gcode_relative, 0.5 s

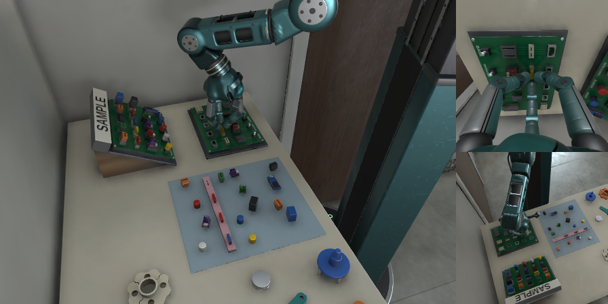R 338 -49 812, 5 -3 -100, 99 -16 5, 8, tips 0 -12 153, 11 6 153, -11 6 153. Base. Camera 274 686 1370, 5 -74 -67, -100 -6 0

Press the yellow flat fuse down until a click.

G91 G1 X-3.8 Y2.6 Z3.2 A0.0 B1.7 C20.5 S0.0
M100 (thumb) 0.0 5.0 -0.2
M100 (index) -4.7 -3.1 -0.5
M100 (middle) 3.1 -1.7 0.2
